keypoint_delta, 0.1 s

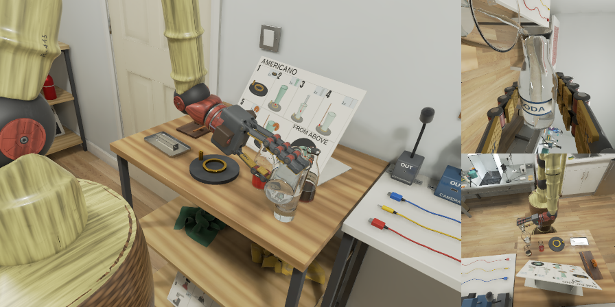R 130 346 520, 73 31 -61, 28 -95 -14, 54. Base. Camera 535, 3 50 86, 100 -6 0

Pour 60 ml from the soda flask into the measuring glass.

R500500500503490499497508502 B500500500
